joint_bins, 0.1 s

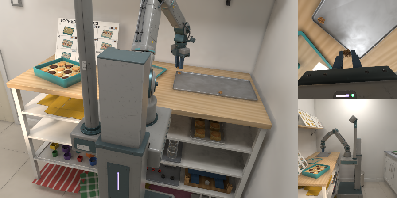R joints -8 31 -25 103 15 46 17, 564 -110 114, 5 -5 -100, -65 -76 0, 22. Torso joints 532. Base. Camera -745 -189 630, 85 16 -50, 22 -97 6

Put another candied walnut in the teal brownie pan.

119 123 133 135 124 124 126 40 128 128 128 128
